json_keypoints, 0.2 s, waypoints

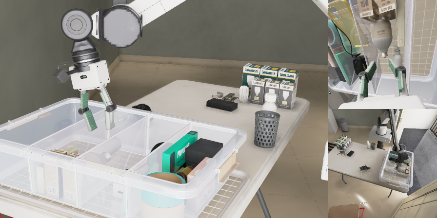R 657 382 134, -24 0 -97, 97 3 -24, 40. Base. Camera 57 1287 538, 41 -86 -31, -90 -44 3
{"arm": {"points": [684.8, 382.9, 251.1, 627.6, 381.4, 141.5, 685.5, 383.2, 127.4]}, "base": [0.0, 0.0, 0.000]}

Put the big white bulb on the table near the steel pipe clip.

{"arm": {"points": [678.3, 381.4, 203.7, 619.9, 379.4, 94.8, 677.6, 381.0, 80.1]}, "base": [0.0, -0.1, 0.000]}
